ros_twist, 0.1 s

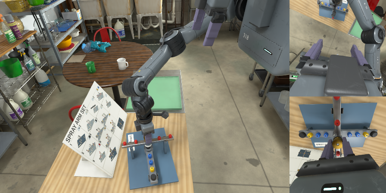R 516 28 993, -1 0 -100, -17 99 0, 31. L 306 25 1454, 15 -13 -98, 1 -99 13, 94. Base. Camera 538 587 1687, -4 -78 -63, -99 12 -8

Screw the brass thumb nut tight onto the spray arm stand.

right_twist: {linear: {x: 0.000, y: 0.000, z: 0.000}, angular: {x: 0.00, y: 0.00, z: 0.00}}
right_gripper: {position: 0.042}
left_twist: {linear: {x: 0.000, y: 0.000, z: 0.000}, angular: {x: 0.00, y: 0.00, z: 0.00}}
left_gripper: {position: 0.094}
cmd_vel: {linear: {x: 0.000, y: 0.000}, angular: {z: 0.00}}
